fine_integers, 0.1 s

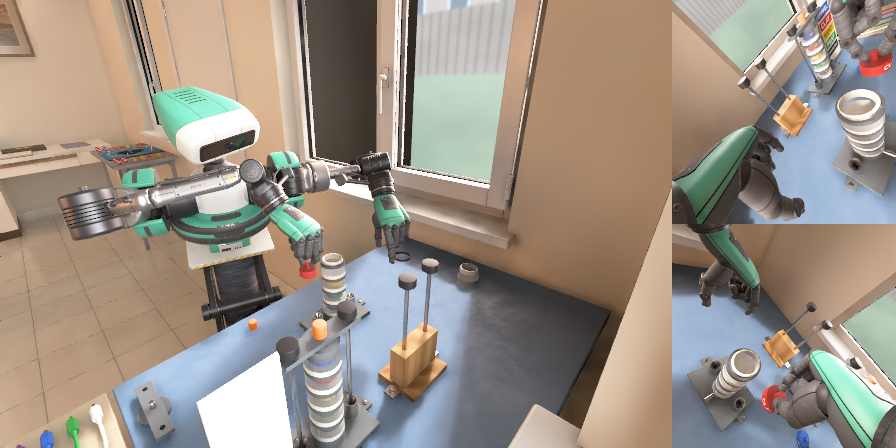R 518 137 207, 1 -1 -100, 74 67 0, 1, tips 15 35 124, 16 57 125, 7 45 62, -10 43 56, -22 42 51. L 489 347 169, 0 -1 -100, -99 13 -1, 49, tips 14 -3 124, 15 -91 125, 7 -44 74, -10 -40 64, -21 -39 58. Base. Camera 1146 -37 583, -85 33 -41, 38 92 -5
51773,13660,20669,12669,28675,-41,110,1485,3489,12378,1596,5697,12504,662,4502,6237,-1001,4309,5584,-2200,4216,5067,48855,34702,16874,20691,-23543,207,4868,1439,-349,12429,1495,-9052,12536,665,-4382,7390,-977,-4047,6448,-2148,-3885,5834,0,0,0

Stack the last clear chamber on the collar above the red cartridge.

49656,18375,23435,11739,29074,138,0,1588,4430,12101,1708,4852,12194,659,4512,6225,-1029,4260,5607,-2165,4223,5049,48893,40911,15052,21126,-23176,53,4889,1539,-349,12429,1500,-9072,12532,666,-4385,7406,-977,-4047,6609,-2095,-3866,5985,-1,-10,2
